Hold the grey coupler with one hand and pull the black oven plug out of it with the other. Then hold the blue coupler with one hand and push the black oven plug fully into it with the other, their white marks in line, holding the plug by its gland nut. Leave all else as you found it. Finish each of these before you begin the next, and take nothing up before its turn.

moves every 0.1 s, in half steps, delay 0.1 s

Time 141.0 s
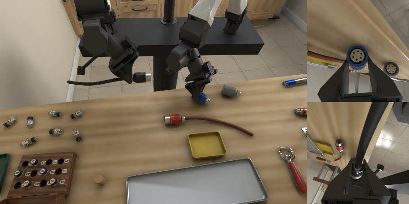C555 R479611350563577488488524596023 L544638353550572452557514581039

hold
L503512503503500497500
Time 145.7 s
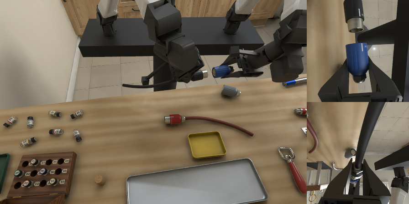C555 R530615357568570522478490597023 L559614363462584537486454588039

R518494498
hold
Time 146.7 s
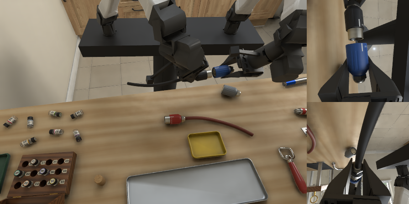C555 R534615358569569522481487597023 L559614363462584538486454588039

hold
hold
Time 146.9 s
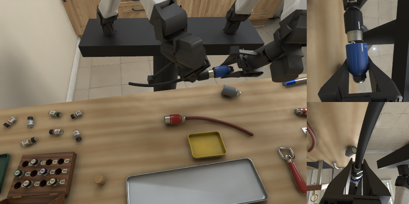C555 R535615357570568522481488598023 L559614363462584538486454588039

hold
R515490501503500497500
R518488504505500498500
R519490505
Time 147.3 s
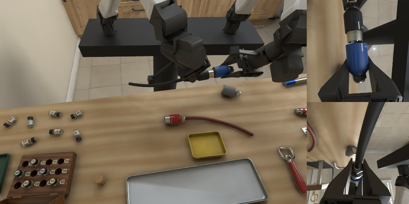C555 R535615357570568522481488597023 L559614363462584538486454588039

R520492503
R523490502501498496500 L493482502500496506500
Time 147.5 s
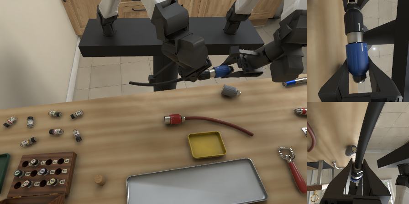C555 R536614358569568522481487597023 L559614363462584538486454588039

R525486503500498494500 L489480500
R528486504499496491500 L487480500499496508500
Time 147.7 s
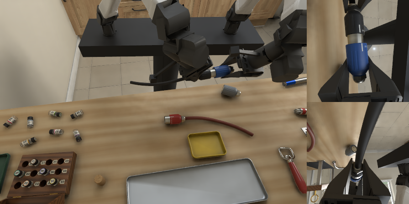C555 R537614358569568523481487597023 L559614363461584538486454588039

R528486504 L488480498
R528486504
hold
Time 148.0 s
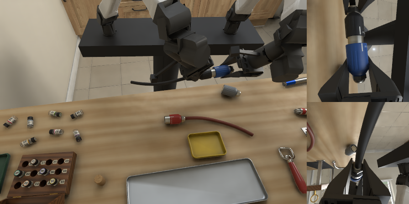C555 R537614358569568523481486597023 L559613363461584538486454588039

hold
R543460505494490476500 L464478493496498516500
R561432507490484464500 L438476488494498523500
R587408519486476450500 L409472480492498533500
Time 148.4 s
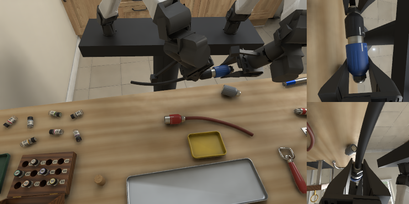C555 R538614358570568523481487597023 L558613363461584538486454588039

R614384531485466437500 L384466475489498543500
R635364545484460426500 L367456475488500551500
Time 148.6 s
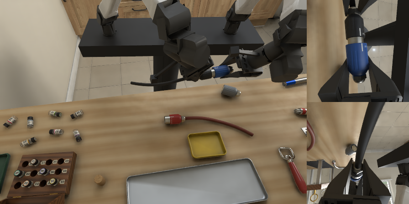C555 R538613357571567523479488597023 L556613362459584537486455588039

R651344559483454417500 L358448476488500557500
R671326575480446408500 L345438476487502565500
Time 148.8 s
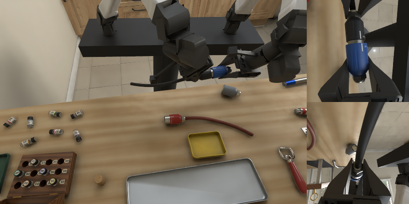C555 R538613357571566523480488597023 L555613362459584536486455588039

R687308589479438399500 L330430475485502571500
R695296596477434392500 L322424474485502577500
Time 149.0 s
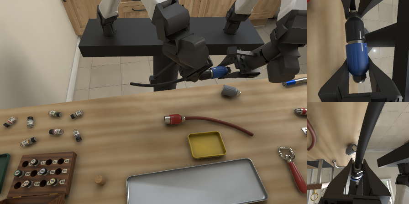C555 R538613357571566523479489597023 L554613362459584536486455588039

R700286604477430387500 L316420474483504581500
R709276612476426383500 L310414474482504585500
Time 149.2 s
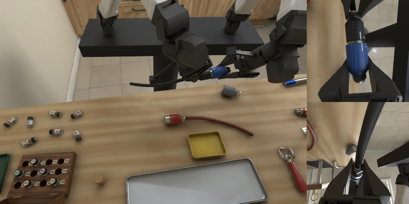C555 R538613358571566523479488597023 L554614362459583537487455588039

R715264618474422378500 L302406471481504589500
R720252626474416372500 L293402472479504592500
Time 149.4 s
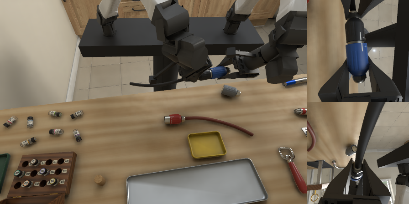C555 R538613358572566523479488597023 L554614362459583537487455588039

R726244635474412367500 L287396472480504597500
R730236641472410365500 L282392472479504599500
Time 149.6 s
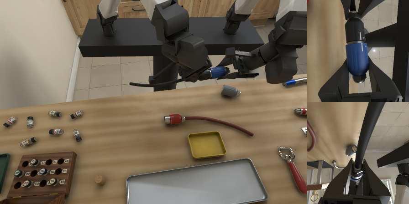C555 R538613358572566523479489597023 L553614362459583537487455588039

R730232645473408363500 L282390472478504601500
R732232646 L282388472
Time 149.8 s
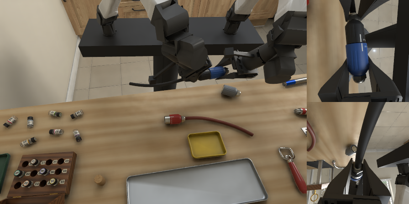C555 R539613358572565523479488597023 L552614362458583536487455588039

R729236642 L285390471
R713260624475420376500 L304402472480504591500
R694288600476432389500 L325418473482502579500
R671318581479442405500 L348432475484502567500
R647346559482454419500 L370446476488500555500
R621374542485466435500 L395458479491500543500
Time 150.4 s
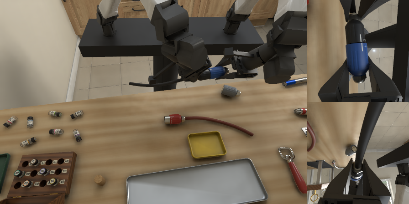C555 R537613358571566523479488597023 L553614362459584537487455588039

R594402523486476450500 L421470482492500533500
R561426509490486464500 L447480487494500521500
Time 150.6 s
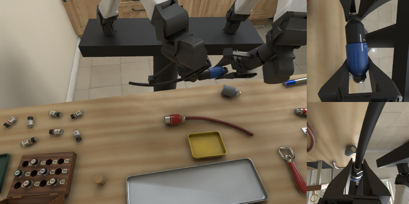C555 R536614358570568524480487597023 L553614363461584538486454587039

R529450498492494480500 L473490492498500510500
R495474492495502496500 L496500499502500501500
R469490487497508508500 L516506504505500493500
R483482488497506501500 L506502500501500496500
R506472496494500494500 L493498495499500502500
R510468497495500492500 L489498494
R506470494
L491498497499500502500
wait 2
L492502497500500500531
L495504496
L495504496
L497500497
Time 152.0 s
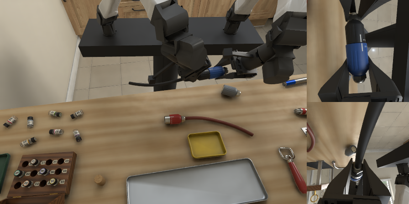C555 R535614357570568523481486597023 L554614363461584538486453587039

L505484491494504500500
R508472495 L516462485485508499500
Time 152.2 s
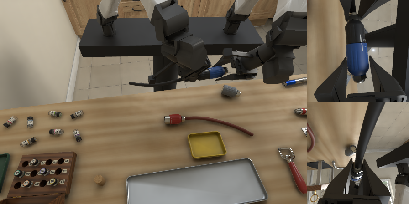C555 R535614357570568523481486597023 L554614362461584538486454587059

R510480491494498494500 L528440480474520495500
R509492486 L544426478465528492500
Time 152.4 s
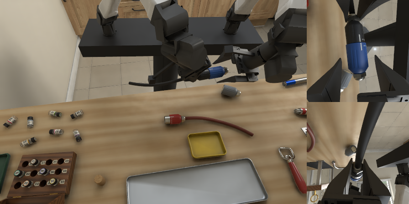C555 R535614357570568523481486597023 L555612361462585536489457590070

R504502478492498497500 L566432481455540490500
R502514471489498500500 L587446489449548488500
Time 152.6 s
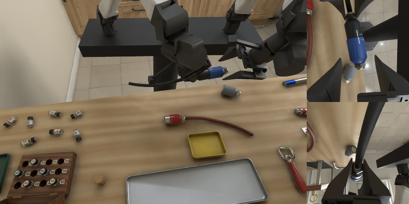C555 R535615357569568523480487597023 L559606359468590530497467595070

R497524461486498503500 L604462495443556486500
R494530457483498505500 L608472494440558485500
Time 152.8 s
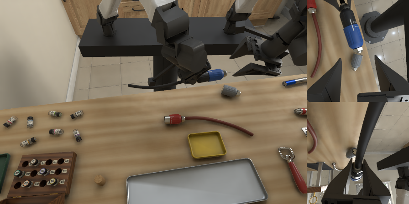C555 R534617355568570522480489597023 L567602358475595519512483598070

R493538461485496505500 L600480500444554484500
R494542470488496504500 L584484503454546486500
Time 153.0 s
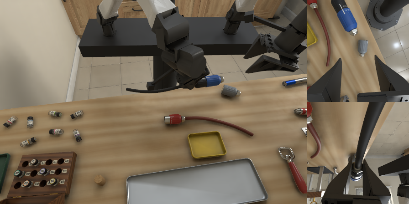C555 R533622352565574519480492598023 L577600357482598504530502595070

R500546477 L556488503469530491500
R505544481 L533492503483516494500
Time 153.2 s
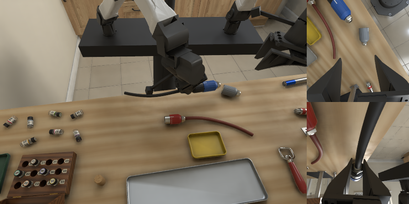C555 R531627351562576519479493598023 L584599357485599493543513589070

R507538488
R505530493
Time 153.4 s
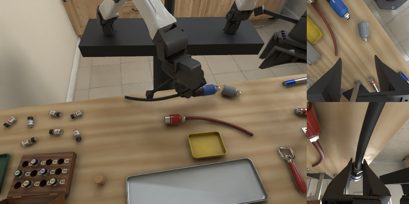C555 R532631350562576517479495598023 L586598357486598490547516587070

L506496502498502499500
hold
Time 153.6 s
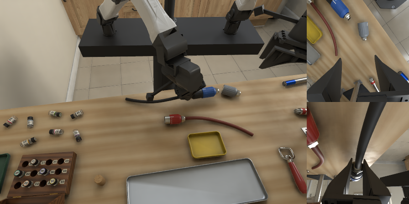C555 R532634349563576517479495598023 L586598357486598490547516587070

hold
hold
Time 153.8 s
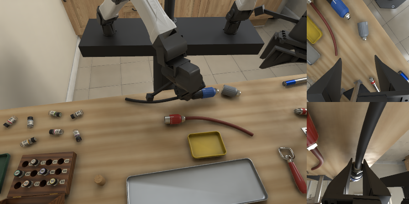C555 R532634350562576518479495598023 L587598357486598490547516587070

R502508494499500497500
R502518494501502498500
R499526496503502499500
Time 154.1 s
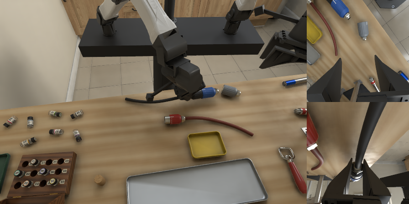C555 R532634350562576518479495598023 L587598357486598490547516587070

R498528499504502501500
R496528501
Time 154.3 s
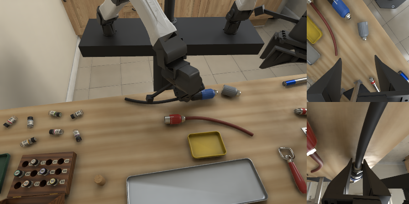C555 R531637350562577518479494598023 L587598357486598490547516587070

R494528500502502501500
R498522499
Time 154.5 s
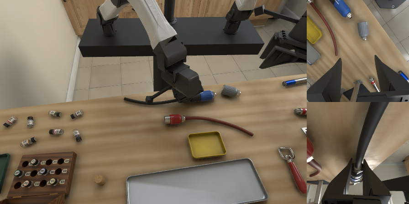C555 R531640350561577519480492598023 L587598357486598490547516587070

R497522501
R496522501
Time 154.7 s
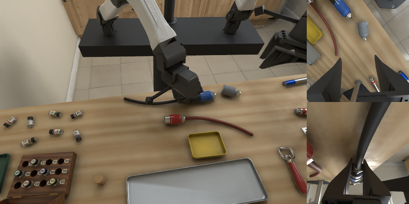C555 R531640350561577518480493598023 L587598357486598490547516587070

R493522502503502503521
hold
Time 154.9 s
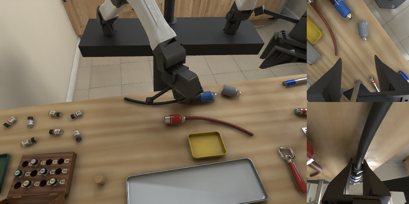C555 R531640350562577518480493598023 L587598357486598490547516587070

hold
hold
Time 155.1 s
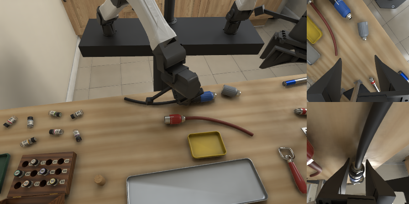C555 R531640350562577518479493598044 L587598357486598490547516587070

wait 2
R500486494498502499500
R504452489494502498500
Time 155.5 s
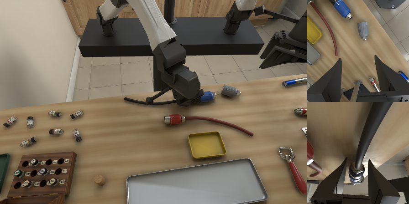C555 R531640350562577518480493598044 L587598357486598490547516587070

R502424488492500497500
R496400488493500495509
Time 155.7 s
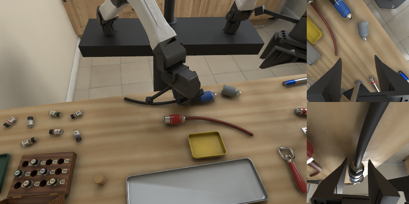C555 R531637350561577519480492598044 L587598357486598490547516587070

R486388497493500495500
R470384506496500494521
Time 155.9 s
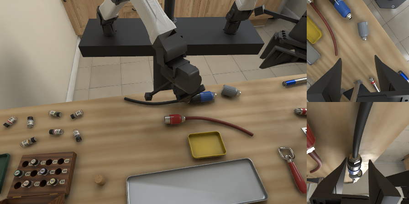C555 R530632351561577519479492598053 L587598357486598490547516587070

R455386513
R443396522499500496503
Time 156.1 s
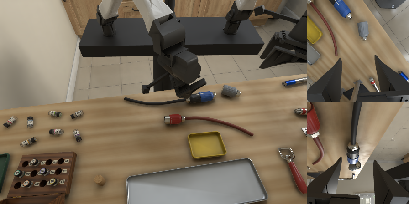C555 R527622351562577518479494598067 L587598357486598490547516587070

R449424524
R461448520
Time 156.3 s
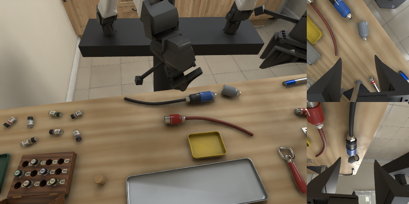C555 R522613353563576517480495598070 L587598357486598490547516587070

R478472513
hold
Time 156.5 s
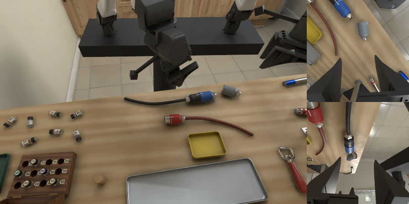C555 R519610354562576518480494598070 L587598357486598490547516587070

R496486505499498497500
hold
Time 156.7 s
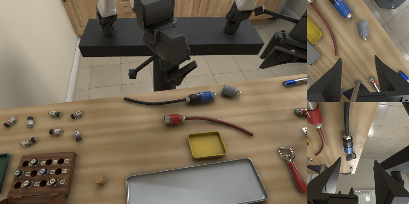C555 R519610354562576518480493598070 L587598357486598490547516587070

hold
hold
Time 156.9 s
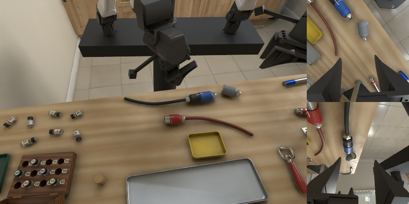C555 R519610354562576518479493598070 L587598357486598490547516587070

hold
hold
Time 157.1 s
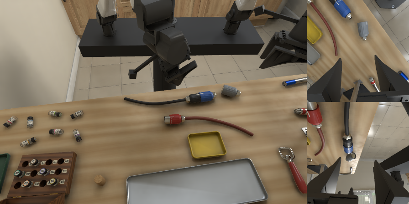C555 R519610354562576518479493598070 L587598357486598490547516587070

hold
hold
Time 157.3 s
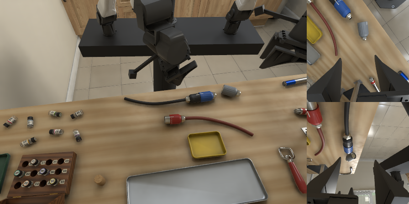C555 R519610354562576518479493598070 L587598357486598490547516587070

done
